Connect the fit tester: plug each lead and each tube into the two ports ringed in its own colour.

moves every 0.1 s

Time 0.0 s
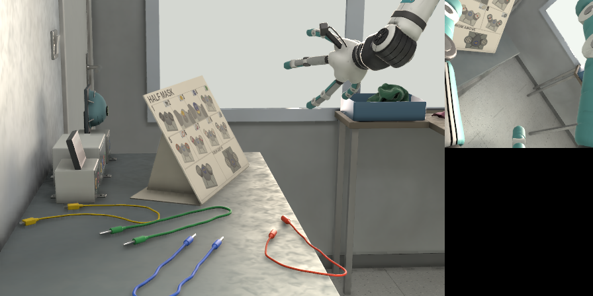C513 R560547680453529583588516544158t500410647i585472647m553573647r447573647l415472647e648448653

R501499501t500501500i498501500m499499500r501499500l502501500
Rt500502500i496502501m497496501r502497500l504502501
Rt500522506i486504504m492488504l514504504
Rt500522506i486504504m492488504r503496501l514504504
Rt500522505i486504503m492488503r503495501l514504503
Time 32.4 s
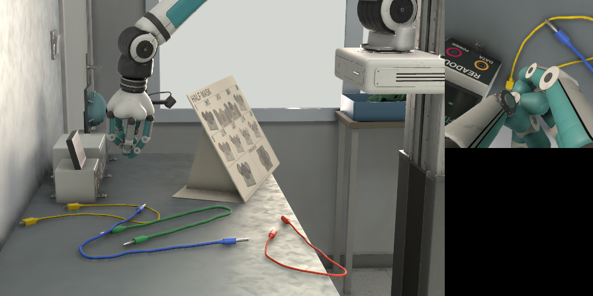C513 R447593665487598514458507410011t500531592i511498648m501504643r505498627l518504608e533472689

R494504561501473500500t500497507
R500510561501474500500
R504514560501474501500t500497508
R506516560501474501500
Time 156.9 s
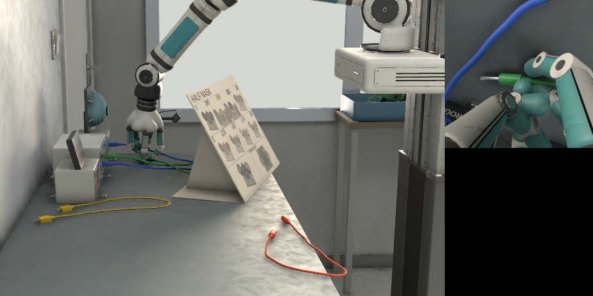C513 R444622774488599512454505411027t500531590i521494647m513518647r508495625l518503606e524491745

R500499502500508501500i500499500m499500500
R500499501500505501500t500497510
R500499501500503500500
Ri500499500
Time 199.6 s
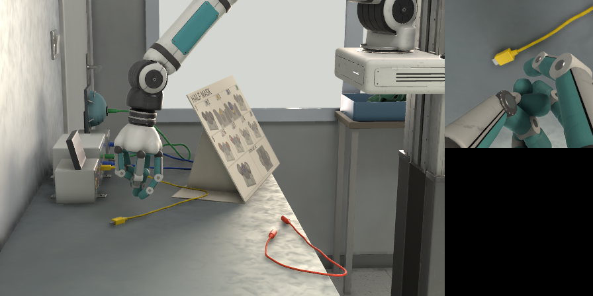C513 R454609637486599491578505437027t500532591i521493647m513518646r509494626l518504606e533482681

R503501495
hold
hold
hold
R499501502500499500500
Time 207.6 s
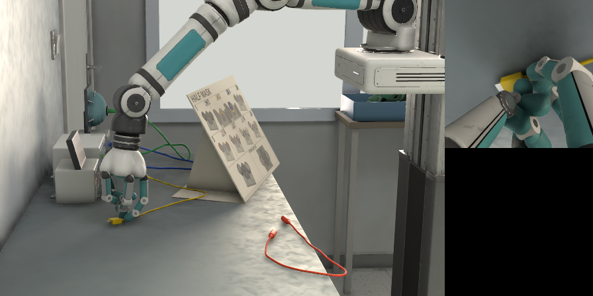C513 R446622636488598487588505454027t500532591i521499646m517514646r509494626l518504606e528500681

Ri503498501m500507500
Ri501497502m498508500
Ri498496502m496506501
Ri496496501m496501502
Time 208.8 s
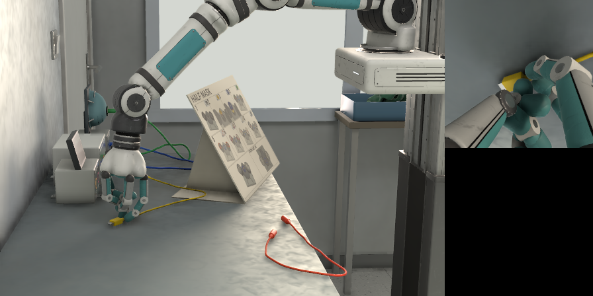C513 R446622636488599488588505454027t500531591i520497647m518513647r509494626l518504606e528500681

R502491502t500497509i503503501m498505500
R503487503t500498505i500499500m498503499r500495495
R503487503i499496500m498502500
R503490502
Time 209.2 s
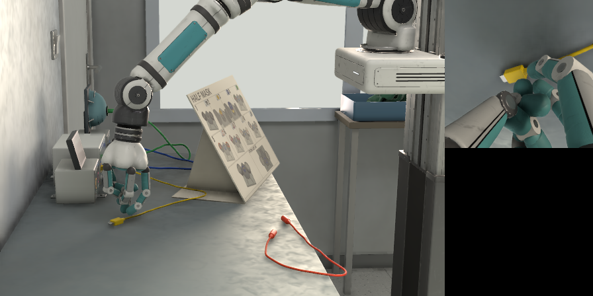C513 R447618637488598487588505453027t500531589i522497647m514518646r509495626l518504606e528495681

R502494502i499496500
Rm499500500
Rt500498508i500497500
hold
Rt500498509
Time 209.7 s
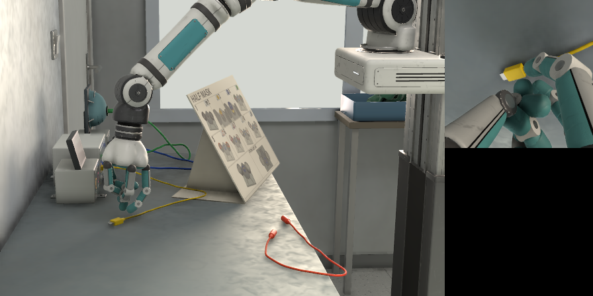C513 R447617637488598487588505454027t500532590i521493647m514518647r509495626l518504606e528494681

R501500500500499500500
R500501500500497500500t500497505
R499504499500495501500t500497504
R499507498500494501500
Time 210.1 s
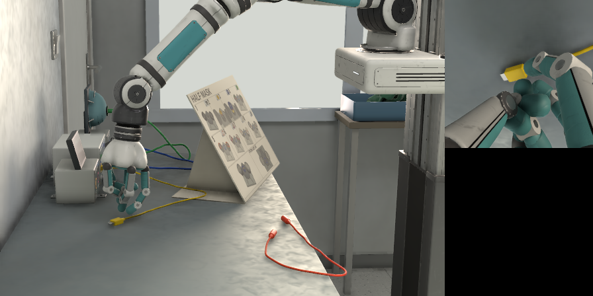C513 R447618637488598487590505456027t500532589i521493647m514518647r509495626l518504606e528496681

R500509498500495500500t500498506
R500509499500497500500t500498508
R500506501
Rt500498509
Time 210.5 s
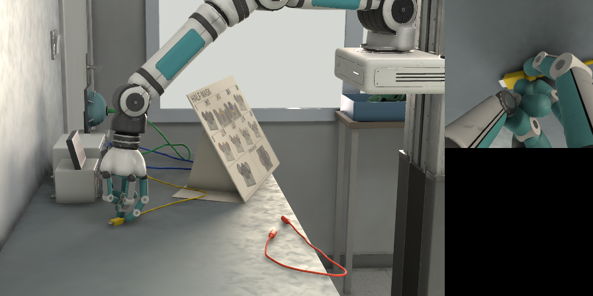C513 R446622635489598487592505462027t500531590i521493647m514518647r509495626l518504606e527500681

Rt500498509
hold
Rt500497505i498501500m498498500
Rt500497504
Ri497501500
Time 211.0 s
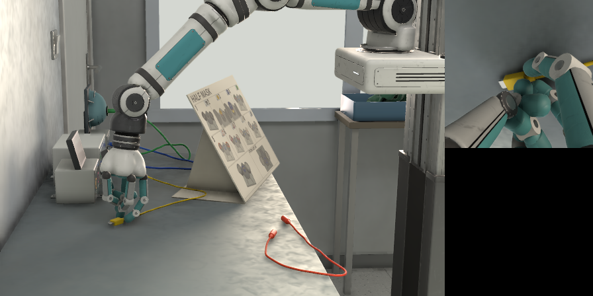C513 R446622636489598487592505462026t500531589i520493647m512517647r509495626l518504606e527500681

Rt500498506m498498500
Rt500498507i497501500m498498500
Rt500498508
Rt500498509i497501500m499498500
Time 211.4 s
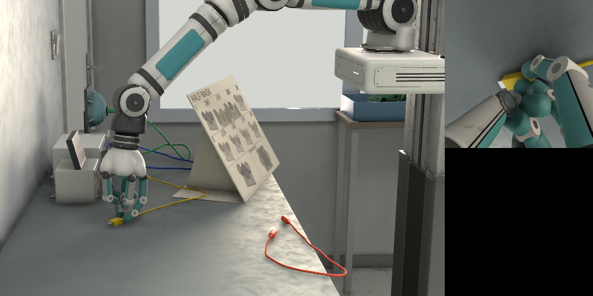C513 R446622636489598487592505462024t500531590i517494647m510515647r509495626l518504606e527500681

Rt500498510m499498500
Ri497501500m499498500
Rt500497505i497501500m499498500
Rt500497504m498498500
Ri496501499m499498500
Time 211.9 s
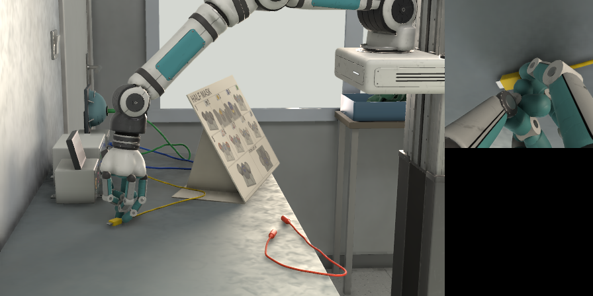C513 R446622636489598487592505462022t500531589i514495647m509513647r509495626l518504606e527500681

Ri496502498m499497500
Rt500498507m500496499
Rt500498508m500496499
R501498501t500498509i498502499
R501495501t500498510
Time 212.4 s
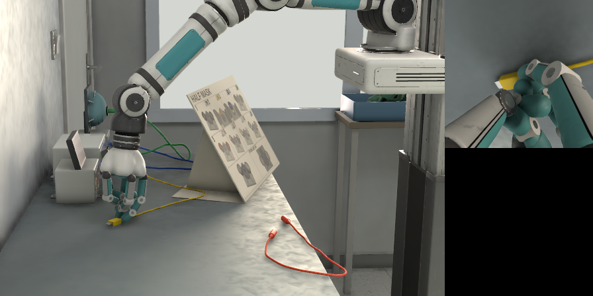C513 R446622636489598487592505462021t500531589i512495647m508512647r509495626l518504606e527500681

R501491502
R502488506500503500500
R503487512500506500500t500497504
R503489513500507500500r500494495
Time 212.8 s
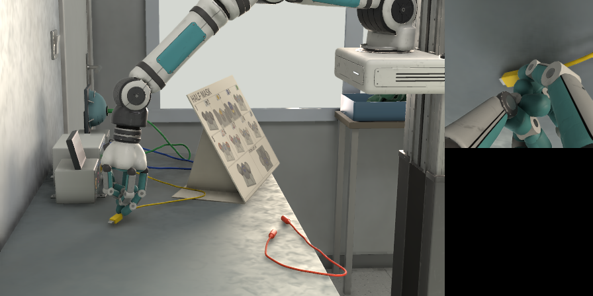C513 R446619637488598487591505459021t500532591i512496647m508511647r508495626l518504607e528495682

R503493510500505500500
R503496506500503500500t500498507
Rt500498508
Rt500498509
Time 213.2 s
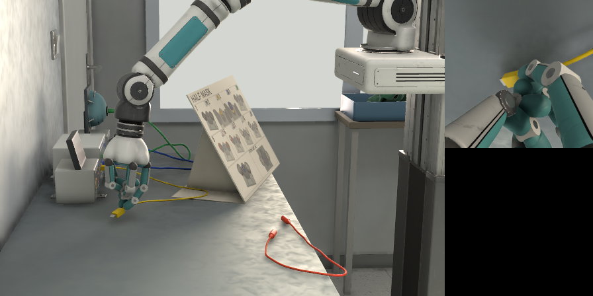C513 R447617640487598488588506453021t500531589i512496647m508510647r509495626l518504606e528492683

Rt500498509
hold
R501502503500501500500t500498505
R501506505500502500500
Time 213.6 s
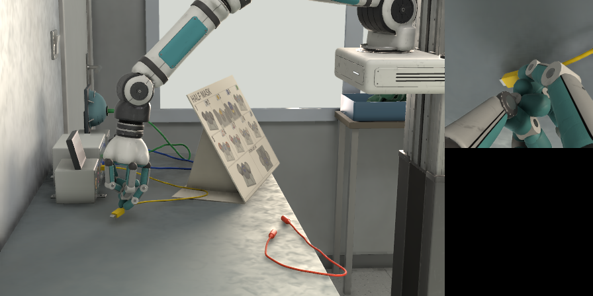C513 R447617641487598488588506453021t500532590i512496647m508510647r508495627l518504607e528492683

R502508507500505500500
R503507509500509500500
R504506511500511500500t500498506
R503503511500511500500t500498507
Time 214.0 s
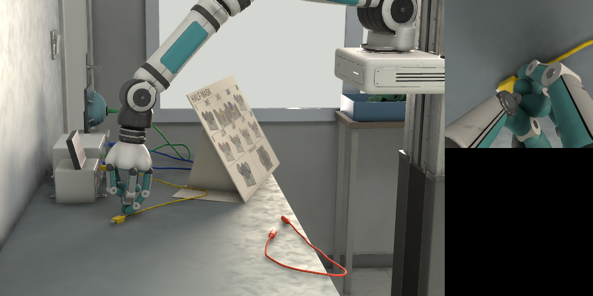C513 R448621644486599490582505443020t500531589i512496646m508510647r508495626l518504606e528493683

R503501509500509500500t500498508
R503500507500507500500t500498509
hold
Rt500498505
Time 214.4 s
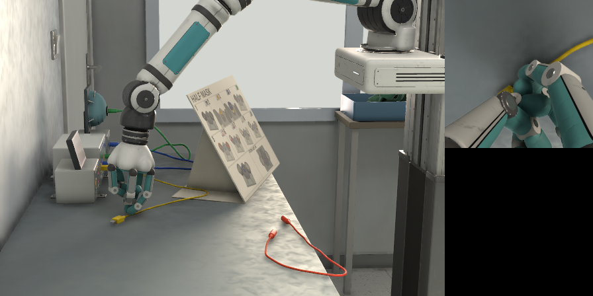C513 R449621647485599491576505435021t500532590i512496646m508510647r508495627l518504606e528492684

Rt500497504r500494495
hold
Rt500498506i501500500m501502500
Rt500498507i503499500m501503500
Rt500498508
Rt500498509m501503500
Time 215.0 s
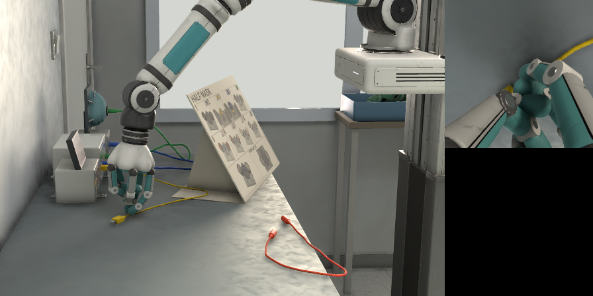C513 R449621647485599491576505435022t500531589i514495646m509512647r508495627l518504606e528492684

Rt500498510i503499500m501502500
R501499502m502502500
Rt500497505i503499500m502502500
Rt500497504m502502500r500495496
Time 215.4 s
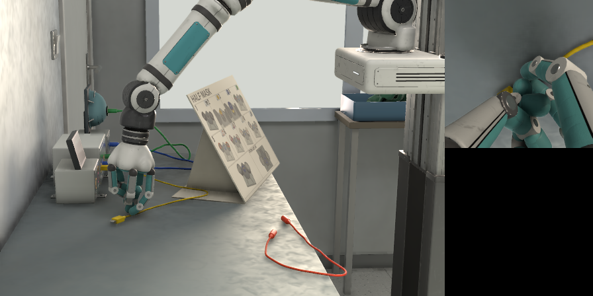C513 R449621647485599491576505435023t500532590i517495646m510514647r508495627l518504607e528492684

Ri503499500m501502500
Rm501502500
Rt500498507i503499500m501502500
Rt500498508m502502500
Rt500498509i503499500m502502500
Rt500497511i505498500m503504500r502492491
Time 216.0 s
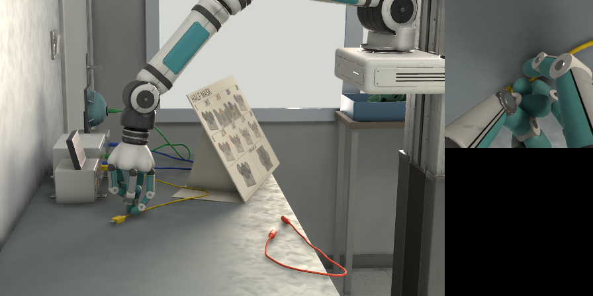C513 R449621647485599491576505435026t500531590i521493646m513517646r508495627l518504606e528492684

R501496500t500497510i506498499m503505499r502491490
R501492500499499501500i506498499m503505499
R501490499499497502500t500496509i507498500m504506500
R501491498498495503500i508498501m505507501
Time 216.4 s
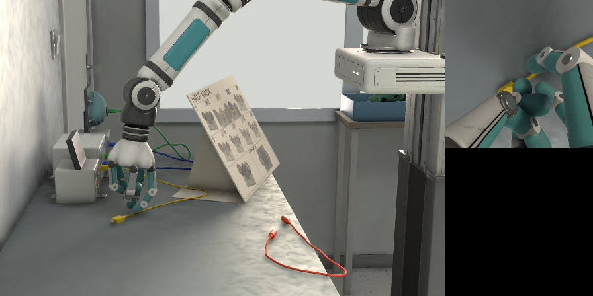C513 R448619646484598490577506436030t500531591i527491645m516522646r508494627l518504607e528489684

R502492495497491504500
R501493494497489505500t500497510r502491490
R502495493496488505500
R501497493495487505500
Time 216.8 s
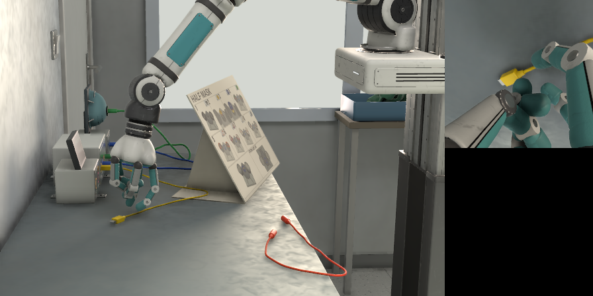C513 R449617643480596483585509448035t500531591i533490646m520528647r508494626l518504606e529486685

R501498494496488504500r502491490
R502498495497490503500
R502498496497493502500
R501498498497496501500
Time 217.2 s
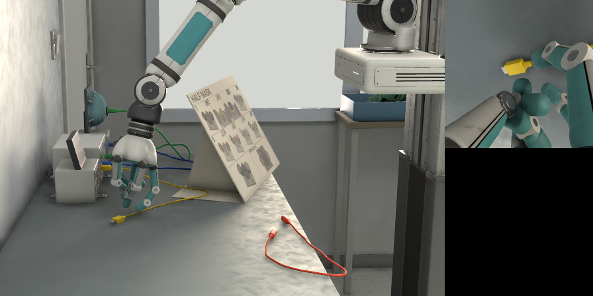C513 R449616640479595476591511460035t500531591i533490646m520528647r508494627l518504607e529485686

R501499500499498501500t500497508
Rt500497509
hold
hold
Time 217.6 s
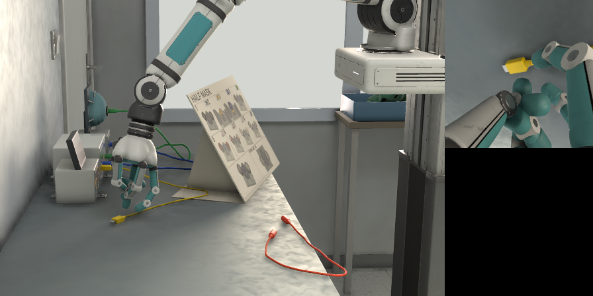C513 R449616640478594474592511463035t500532591i533490646m520528647r508494627l518504607e529485686

R499499499499498500500
R497500497499496500500
R494502495500495500500
R492503493500494500500
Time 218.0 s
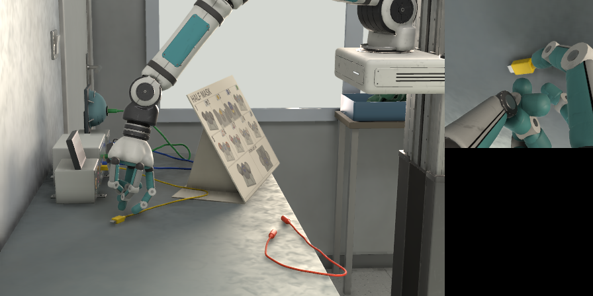C513 R447617638480594472594511468035t500531591i533490646m520528647r508494626l518504607e528488686

R493505493500495500500
R495505495500496500500t500496509
R497505496
R498505497
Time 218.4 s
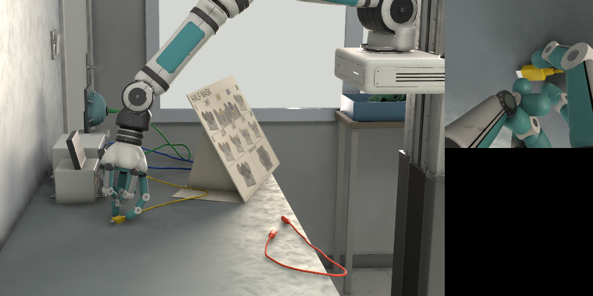C513 R444620635482594471596510473035t500531591i533490646m520528647r508494626l518504607e527493685

Rt500497510
hold
R500498501t500497509
hold
Ri494501501m497495501
